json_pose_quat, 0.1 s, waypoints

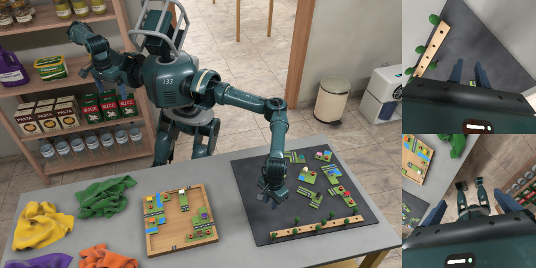R 350 -42 405, 0 0 -100, 0 -100 0, 110. L 347 641 90, 0 0 -100, -41 -91 0, 28. Base. Camera 1008 798 1090, -60 -40 -69, -49 87 -8
{"right": {"position": [0.350, -0.042, 0.405], "rotation": [0.001, -1.000, 0.000, 0.000], "gripper": 0.110}, "left": {"position": [0.347, 0.641, 0.090], "rotation": [0.001, -0.978, 0.210, -0.001], "gripper": 0.028}, "base": [0.000, 0.000, 0.000]}

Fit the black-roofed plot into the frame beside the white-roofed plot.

{"right": {"position": [0.350, -0.042, 0.406]}, "left": {"position": [0.274, 0.711, 0.090], "rotation": [0.001, -0.991, 0.132, 0.002]}, "base": [0.000, 0.000, 0.001]}
